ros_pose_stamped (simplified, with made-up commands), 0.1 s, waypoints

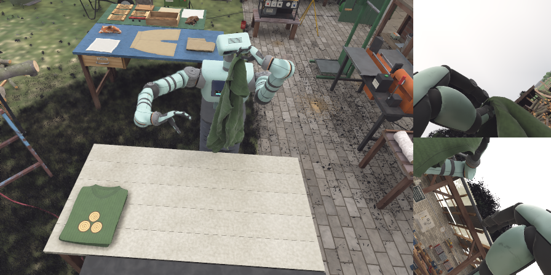R 594 -207 544, 32 84 -44, -13 50 85, 81, tips 13 -11 103, 18 88 105, 3 89 106. L 388 20 790, -33 -80 -50, 18 46 -87, 0, tips 16 -38 102, 19 -50 106, 5 -48 104. Base. Camera 1444 -92 1372, -69 -1 -73, -6 100 4
right_pose: {position: {x: 0.5944, y: -0.2066, z: 0.5443}, orientation: {x: 0.023, y: 0.849, z: 0.499, w: 0.174}}
right_gripper: {position: 0.0806}
right_thumb: {thumb_x: 0.0126, thumb_y: -0.0106, thumb_z: 0.1032}
right_index: {index_x: 0.0181, index_y: 0.0881, index_z: 0.1046}
right_middle: {middle_x: 0.0031, middle_y: 0.0894, middle_z: 0.1056}
left_pose: {position: {x: 0.3877, y: 0.0198, z: 0.7900}, orientation: {x: -0.165, y: -0.850, z: 0.491, w: 0.097}}
left_gripper: {position: 0.0000}
left_thumb: {thumb_x: 0.0163, thumb_y: -0.0384, thumb_z: 0.1018}
left_index: {index_x: 0.0185, index_y: -0.0504, index_z: 0.1056}
left_middle: {middle_x: 0.0048, middle_y: -0.0476, middle_z: 0.1041}
base: {forward: 0.0000, left: 0.0000, turn_left: 0.000}

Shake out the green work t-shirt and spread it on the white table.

right_pose: {position: {x: 0.5450, y: -0.1838, z: 0.5116}, orientation: {x: -0.009, y: 0.917, z: 0.390, w: -0.079}}
right_thumb: {thumb_x: 0.0123, thumb_y: -0.0099, thumb_z: 0.1040}
right_index: {index_x: 0.0181, index_y: 0.0894, index_z: 0.1045}
right_middle: {middle_x: 0.0032, middle_y: 0.0891, middle_z: 0.1056}
left_pose: {position: {x: 0.3872, y: 0.0197, z: 0.7911}, orientation: {x: -0.165, y: -0.850, z: 0.491, w: 0.097}}
left_thumb: {thumb_x: 0.0190, thumb_y: -0.0693, thumb_z: 0.0807}
left_index: {index_x: 0.0157, index_y: -0.0230, index_z: 0.0905}
left_middle: {middle_x: 0.0044, middle_y: -0.0365, middle_z: 0.0981}
base: {forward: -0.0002, left: 0.0001, turn_left: 0.000}
